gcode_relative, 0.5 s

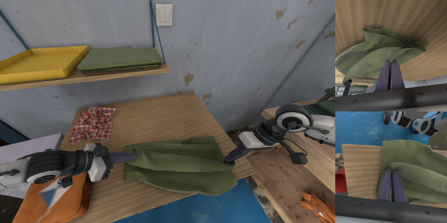R 333 -286 910, 3 27 -96, -10 96 27, 5. L 390 123 903, 37 -62 -69, 79 60 -12, 4. Base. Head -6 43. Camera 153 -8 1374, 73 -7 -68, -10 -100 0

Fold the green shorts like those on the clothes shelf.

T1 G91 G1 X7.7 Y0.5 Z7.7 A0.0 B-0.3 C-0.1 S6.2
T2 G91 G1 X3.9 Y0.3 Z3.6 A-0.1 B0.0 C0.5 S5.1
